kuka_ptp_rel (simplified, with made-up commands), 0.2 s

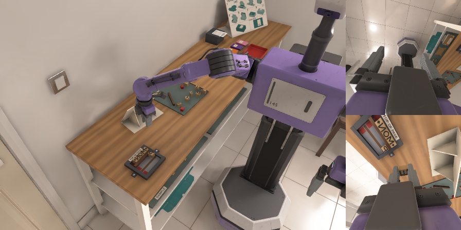R joints 124 -5 -56 102 75 -68 -37, 412 -526 174, 0 0 -100, -35 -94 1, 24. L joints 146 8 26 56 19 -117 55, 573 192 469, 0 0 -100, 0 -100 0, 94. Torso joints 780. Base. Camera 1018 36 1033, -58 -40 -71, -57 82 0

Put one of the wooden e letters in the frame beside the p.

R: PTP_REL {A1 -4.89, A2 -0.71, A3 4.54, A4 -5.04, A5 0.88, A6 2.90, A7 -3.63}
R: GRIP(19.5)
L: PTP_REL {A1 0.01, A2 0.01, A3 0.00, A4 -0.06, A5 0.05, A6 -0.10, A7 0.03}
